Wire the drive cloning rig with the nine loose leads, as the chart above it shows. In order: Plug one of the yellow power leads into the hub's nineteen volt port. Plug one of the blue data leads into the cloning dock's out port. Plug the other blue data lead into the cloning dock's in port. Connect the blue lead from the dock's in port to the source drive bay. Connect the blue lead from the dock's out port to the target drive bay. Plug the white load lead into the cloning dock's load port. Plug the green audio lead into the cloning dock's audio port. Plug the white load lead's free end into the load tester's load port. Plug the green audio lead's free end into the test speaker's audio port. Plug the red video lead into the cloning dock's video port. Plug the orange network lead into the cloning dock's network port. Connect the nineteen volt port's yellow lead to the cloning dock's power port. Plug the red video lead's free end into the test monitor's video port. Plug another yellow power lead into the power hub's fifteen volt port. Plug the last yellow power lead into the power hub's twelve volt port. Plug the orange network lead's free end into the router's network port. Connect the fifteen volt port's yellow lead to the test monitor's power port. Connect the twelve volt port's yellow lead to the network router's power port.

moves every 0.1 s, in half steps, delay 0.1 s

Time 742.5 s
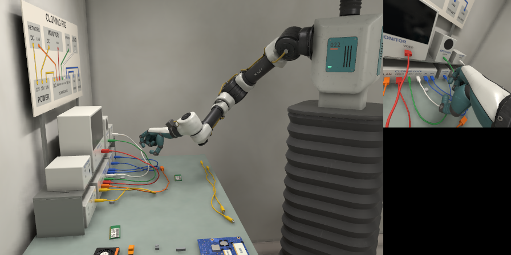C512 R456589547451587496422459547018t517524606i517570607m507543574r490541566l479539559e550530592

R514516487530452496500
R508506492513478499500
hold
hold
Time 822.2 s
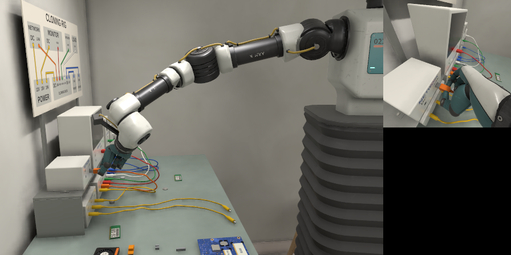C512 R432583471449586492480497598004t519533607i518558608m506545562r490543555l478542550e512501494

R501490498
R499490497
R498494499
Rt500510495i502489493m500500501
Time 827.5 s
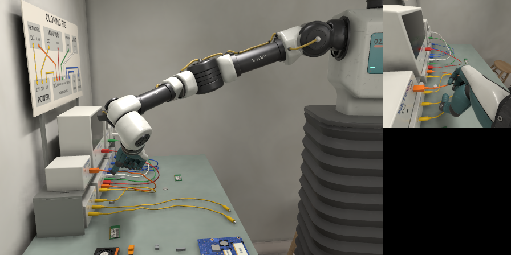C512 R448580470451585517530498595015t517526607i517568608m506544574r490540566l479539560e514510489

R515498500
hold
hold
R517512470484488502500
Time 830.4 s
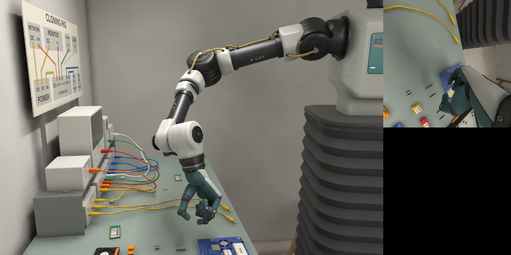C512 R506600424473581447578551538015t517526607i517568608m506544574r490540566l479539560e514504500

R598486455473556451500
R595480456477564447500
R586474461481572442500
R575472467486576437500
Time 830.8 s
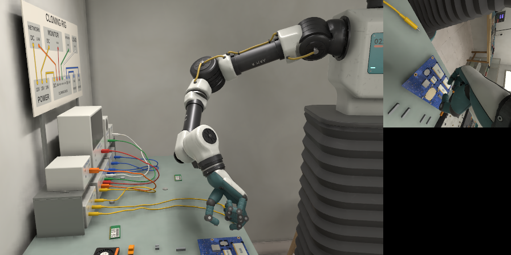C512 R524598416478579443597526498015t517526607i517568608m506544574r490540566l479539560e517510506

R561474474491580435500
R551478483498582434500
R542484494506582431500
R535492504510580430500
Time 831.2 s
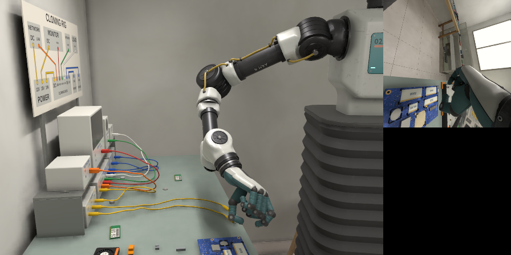C512 R537593411484584449584484448015t517526607i517568608m506544574r490540566l479539560e523516514

R531502513517578431500
R532510522520574433500
R533514529524568434500
R536518533526560439500
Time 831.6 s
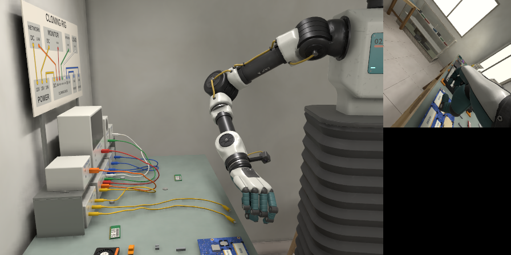C512 R544593414503593463532464412015t517526607i517568608m506544574r490540566l479539560e530522523

R539518536527554442500
R541518535527546448500
R540516534526540455500
R539512530524532460500
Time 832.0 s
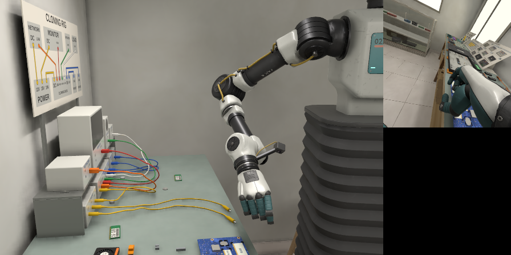C512 R551597422528592474484477404015t517526607i517568608m506544574r490540566l479539560e537525530

R535510526519526467500
R527506518515518476500
R519504511511512485500
R512500503506506492500
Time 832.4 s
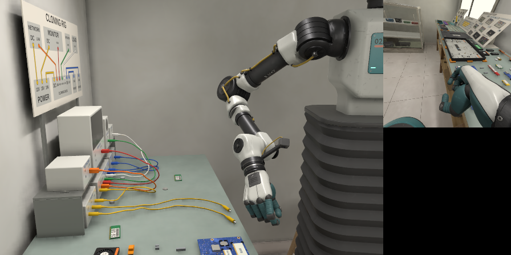C512 R559600428545587479463496407015t517526607i517568608m506544574r490540566l479539560e542526534

hold
hold
R501498498
hold
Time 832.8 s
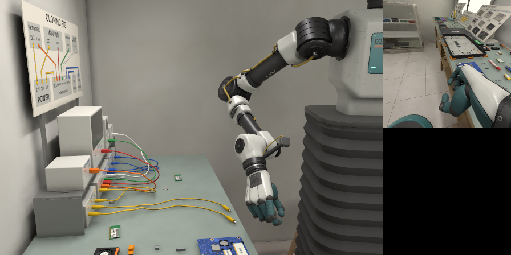C512 R560600429547586480460500408015t517526607i517568608m506544574r490540566l479539560e543526534

hold
B501498494
B503495482
B505491468
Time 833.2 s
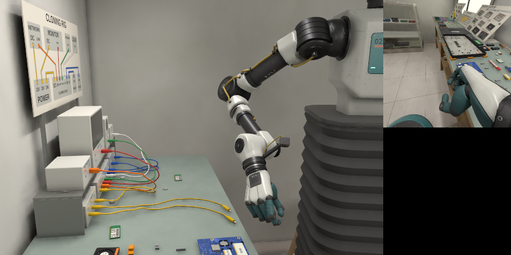C512 R559600429547586479460500408015t517526607i517568608m506544574r490540566l479539560e542526535

B507488455
B508485444
B509483435
B510481429
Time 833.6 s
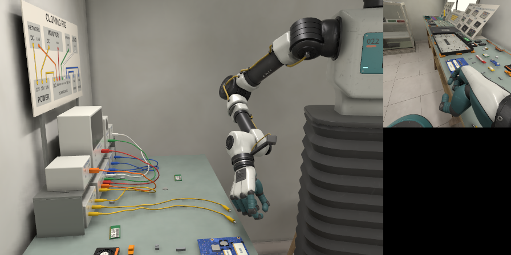C512 R548600437544586474449500414015t517526607i517568608m506544574r490540566l479539560e544526544

B511479424
B511478421
B510479422
B510480424
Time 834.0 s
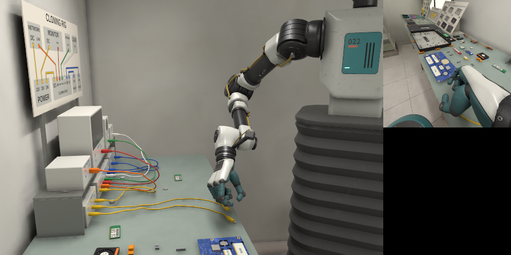C512 R532600454538586465432500427015t517526607i517568608m506544574r490540566l479539560e551526560

B510481432
B509483440
B507487449
B506490460
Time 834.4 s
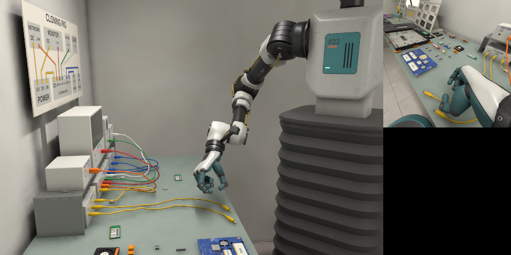C512 R520600474530586458419500442015t517526607i517568608m506544574r490540566l479539560e560526573

B504493474
B502496488
hold
hold
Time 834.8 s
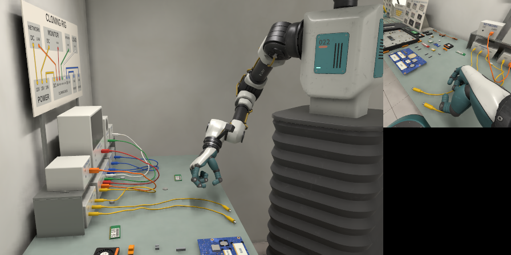C512 R517600483526586456414500449015t517526607i517568608m506544574r490540566l479539560e565526578

R520506498t500503500i500497500 B500500500
R539516501t501505498i501495498m500500499r500500499l500501499
R553536503t500502500i500498500m499500500l500501500
R553550503t500507498i501494498m500500499r500501498l500500499
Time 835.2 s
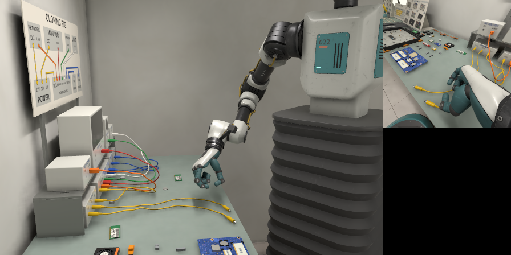C512 R520601483526586456414500449011t517528606i518565607m506544574r490540566l479539560e570528577

R539552500t500498501i500501501m500500501r500500501l500500501
R520544498t500498501r500500501
R503526497i499503501m500500501
Rt500499500
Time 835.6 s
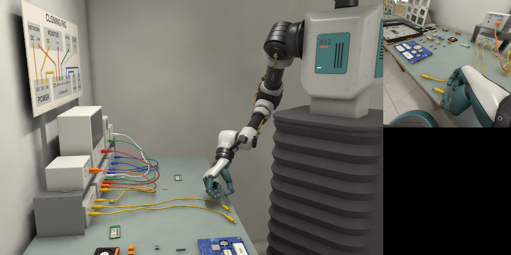C512 R528611483526586455414499449009t518530606i518564607m506544574r490540566l478539560e584536572

hold
hold
hold
R502498496
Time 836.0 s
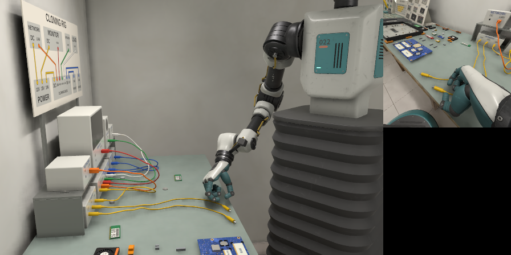C512 R528612484526586456414500449011t517529606i517565608m506544575r490540566l478539560e584536571

hold
hold
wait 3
R498500499
hold
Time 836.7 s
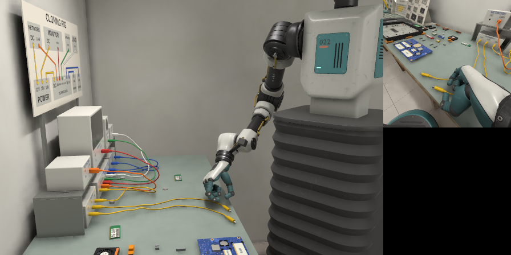C512 R528612484526586456414500449011t517529606i517565608m506544575r490540566l478539560e585536571

hold
hold
R502502490500506500500t500501500
R507506483500512500500i500499500
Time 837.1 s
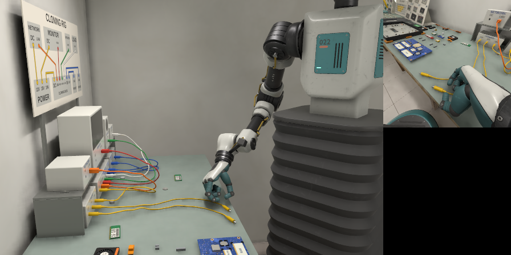C512 R528613484526586456414500449011t517529606i517565608m506544575r490540566l478539560e584536571

R511510479500518500500
R511512479502518501500
R507514483500514500500
R505514489
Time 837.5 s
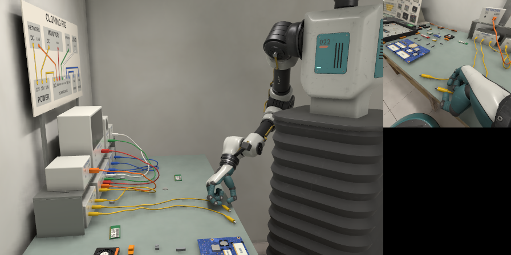C512 R529615480521586453409500459009t518530606i518564608m506544574r490540566l478539560e594541564

R503514493
R502514494
R500508496
hold
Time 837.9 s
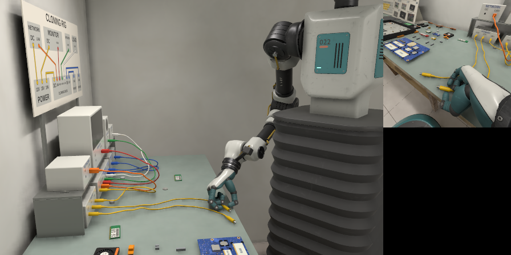C512 R530618479520586452408500460009t518530606i518564608m506544574r490540566l478539560e597544560

R500500496501500498500l501500500
Rt500504500i501495500
hold
Rt500504500i501495500
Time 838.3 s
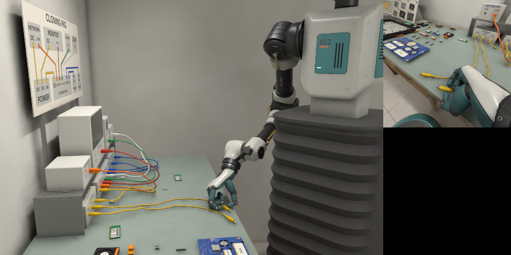C512 R530618479520586453408500461006t518531606i518562608m506544574r490540566l479539560e597544560

Ri500495500
Rt500502500i500495500
Rt500502500i500495500
Rt500500499i500498499
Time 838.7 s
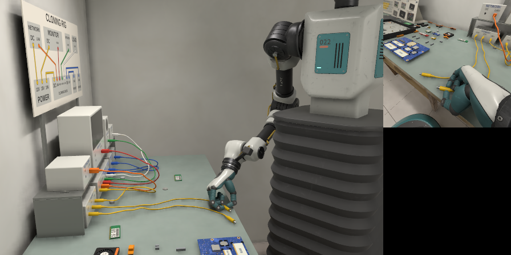C512 R530618479520586453408500461001t518534607i518557608m506544574r490540566l479539560e597544560

Rt500504497i501495497m500500498r500500498l500500498
Rt501508496i502491495m500500497r500500497l500500497
Rt501510496i502491495m500500497r500500497
Rm500500497r500500497l501500497
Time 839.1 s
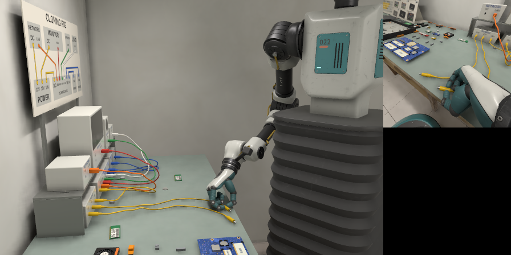C512 R529618479520586453408500460000t518535606i519555608m506544572r490540564l479539558e597544560

Ri501491495m500500497r500500497
Rm500500497r500500497l501501498
Rm500500497r500500497l500500498
hold
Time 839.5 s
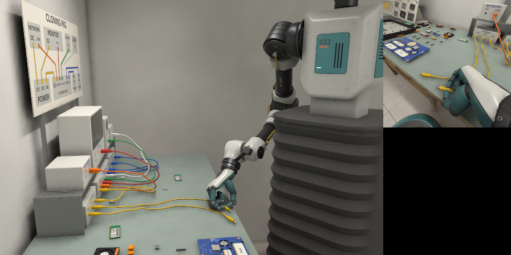C512 R529618479521586453408500460000t518535606i519555608m506544568r490540561l479540555e597544560

Rm500500497r500501497l500500498
R503494499t501511494i502490494m500500497l500501498
R503484499i502489494m500500497r500501498l500501498
R496474498500504500500m500501498r500501498l500501498
R487470501500510500500t501508496i501492495m500501498
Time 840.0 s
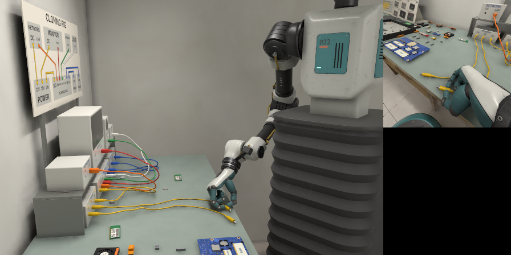C512 R530617479521586453408501460000t518535606i519555608m506544564r490541558l478541553e597544561

R476468505500520500500t500505498i497495497r500501499l500501499
R466462509500532500500r499502499
R454458511500542500500t500506497i500494497
R444454513501550503500t501507497i502493496
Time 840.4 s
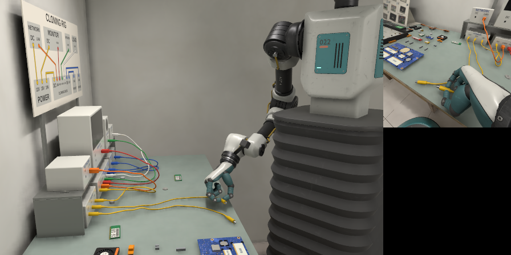C512 R526611481515586451404501472000t518535606i519555608m506545562r490542556l478542551e597542562

R440452513501552503500t501508496i502492495
R438452513499554502500t501509495i502491494
R437456514500556500500t501510495i501490494
R439460515500556500500t501511494i501489493
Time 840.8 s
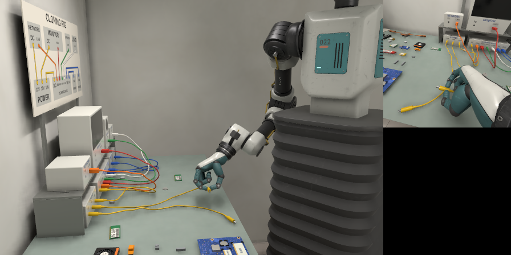C512 R514602484498586448400500505000t518535606i520555608m506545562r490543556l478542551e595543562

R440462513502554501500
R438466513502554501500
R439468515502554501500
R437470514500556500500
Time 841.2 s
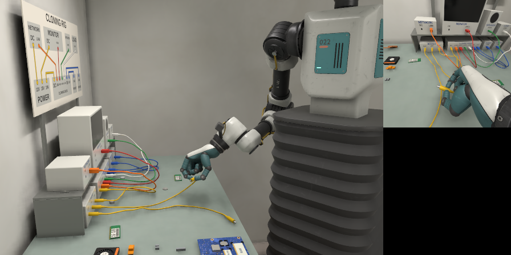C512 R501595487480586453408500540000t518535606i519555608m506545562r490543556l478542551e590548557

R437470514500556500500
R438470513503556499500
R435470514503554499500
R431472514503554499500
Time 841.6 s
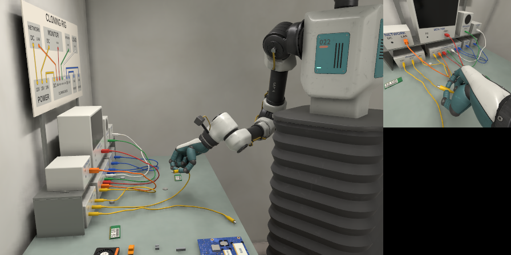C512 R488590491464585463429501571000t518535606i519555608m506545562r490543556l478542551e581556547

R420478514501554498500
R405482514500554500500t500511494
R392490513502548501500
R386496512503544499500
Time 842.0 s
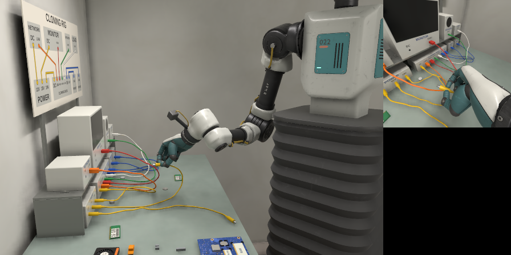C512 R473586495453586478458501591000t518535606i519555608m506545562r490543556l478542551e564560535

R392498508501536498500
R404496505501528498500
R419494500501518498500
R431490499501512498500
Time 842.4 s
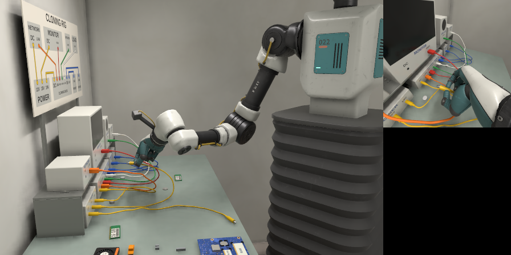C512 R451586497450586491482501598000t517535606i519555608m506545562r490543556l478542551e544558523

R441486496502506496500
R445484496
R450484494502500496500t499507497i502491495
R457486494500500496500t498504498i501494497
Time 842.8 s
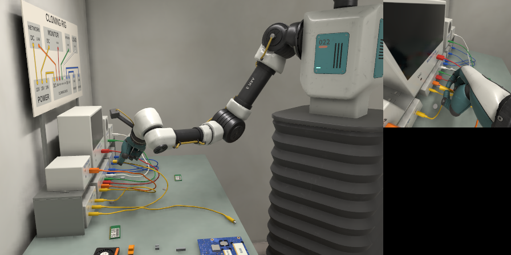C512 R439584497452587494488500599000t517535606i519555608m506545562r490543556l478542551e534554515

R469488496t499504498
hold
R498494499
R503494499
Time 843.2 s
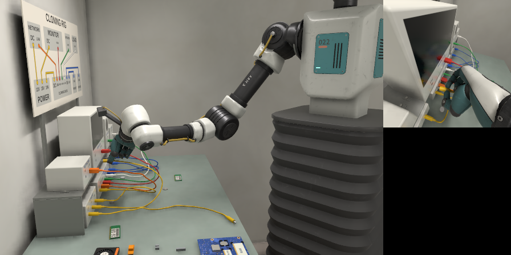C512 R432583496454589494488501599000t516535606i519555608m506545562r490543556l478542551e528551510

hold
hold
hold
hold
hold
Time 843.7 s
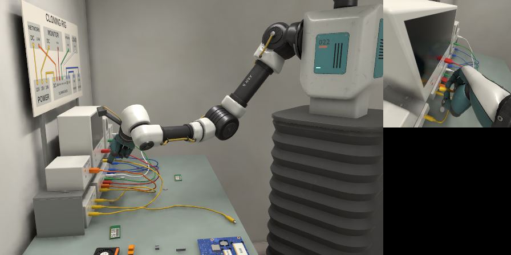C512 R432582496454588494488501599000t516535606i519555608m506545562r490543556l478542551e528551510

hold
R504494500
R506494502
hold
hold
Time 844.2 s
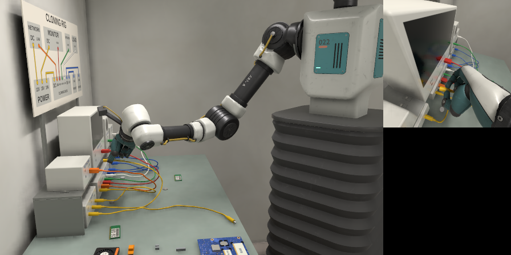C512 R432582496453588494488501599000t516535606i519555608m506545562r490543556l478542551e529551510

hold
hold
R498498499502502501500
R496498500502506501500
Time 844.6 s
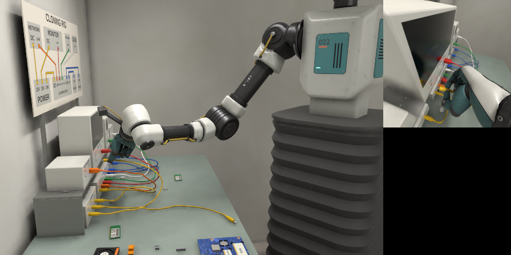C512 R432582496453588494488501599000t516535606i519555608m506545562r490543556l478542551e529551511

R494498499500508500500
R492498499500508500500
R494498499500506500500
R494498499501504503500
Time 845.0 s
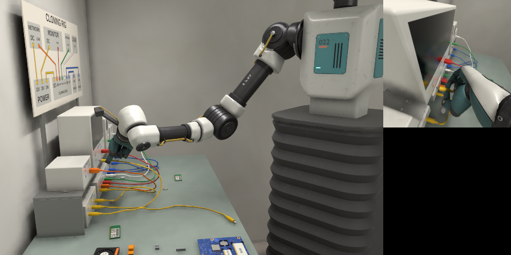C512 R430583496453588497493500600000t516535606i519555608m506545562r490543556l478542551e527550508

R494496499
R492498499500502500500
R492494499500502500500
R494496499
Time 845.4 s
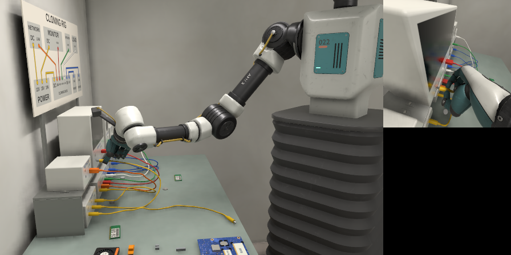C512 R428583496453588498495500600000t516535606i519555608m506545562r490543556l478542551e526549506

hold
Rt500506497i501494496
R500496500t501507497i502492495
Rt501508496
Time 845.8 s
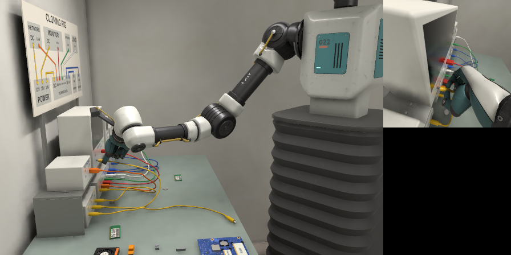C512 R428583496453588498495500600000t516535606i519555608m506545562r490543556l478542551e525548505

Rt501509496i502490494
Rt501510495i501490493
R501496498499500502500t502511494i502489492
R501496498499500506500
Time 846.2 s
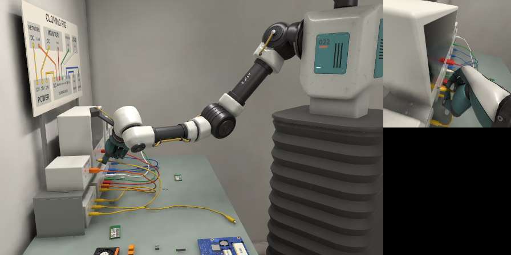C512 R428583496452588498495500600000t515535606i519555608m506545562r490543556l478542551e525548505

R501494498500500511500
R498494499499500513500
R498492499499500513500
R499492497498500514500
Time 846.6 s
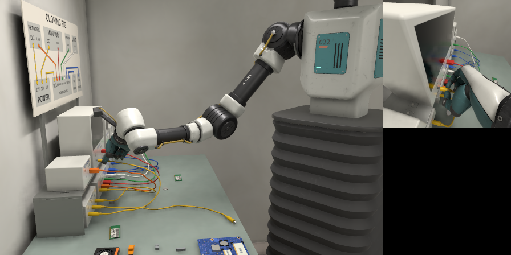C512 R427583496447585498495500600000t515535606i519555608m506545562r490543556l478542551e526549506

R499492497499500513500
R499494497
R499492497500498504500
hold
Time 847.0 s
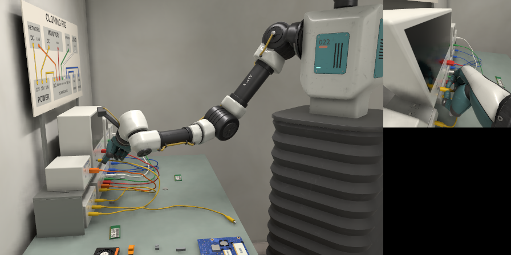C512 R427582496442582497495500600000t515535606i519555608m506545562r490543556l478542551e528550507

hold
hold
hold
R497494497500502500500t502515492i503485490m500500501r500500501
R495492496500506500500t504522486i505479483
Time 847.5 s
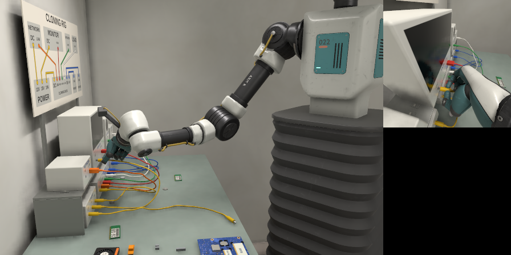C512 R427582496442581497495500600000t515535606i519555608m506545562r490543556l478542551e528551507

R494492493499508502500t505524484i506477481
R494492493499510502500t505525484
R492492494499510502500i506476480r500500499
R490492493499508502500m500500499
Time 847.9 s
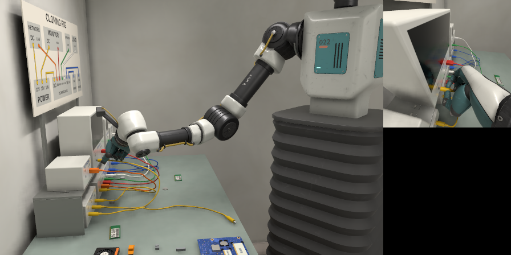C512 R427582495442581500499500600000t514536606i519555608m506545563r490543556l478542551e527550505

R487492494499506502500
R487492494
R486492496
R485494496t508525482
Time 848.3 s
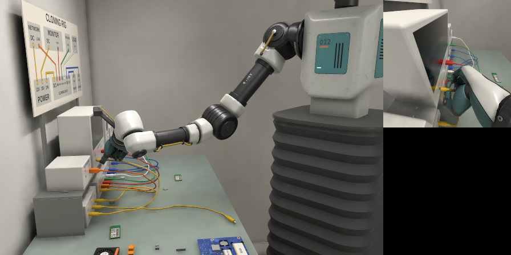C512 R426582495442581502504500600000t513537606i518556609m507545562r490543556l478542551e525548502

R485494496
R483494495
R480492496
hold
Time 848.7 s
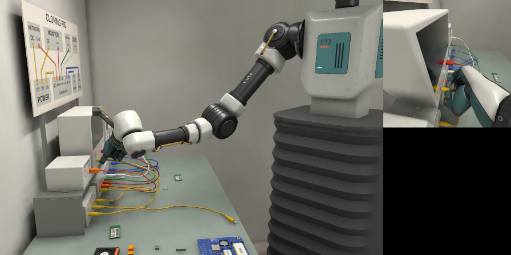C512 R425582495441581502504500600000t513537606i518556609m507545562r490543556l478542551e525548501

hold
hold
R495492496
R502494496t508524483i506475479
